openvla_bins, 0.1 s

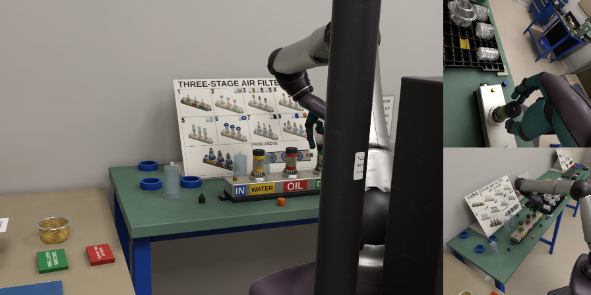R 262 -6 1276, -2 97 23, 91 11 -39, 36, tips 14 21 124, 24 73 125, 7 71 125, -11 42 60, -22 40 55. Base. Camera 409, 2 -97 -23

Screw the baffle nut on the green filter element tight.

128 128 128 128 88 119 92 128 128 128 128 128 128 128 128 128 128 128 128 128 127 129 128 128 128
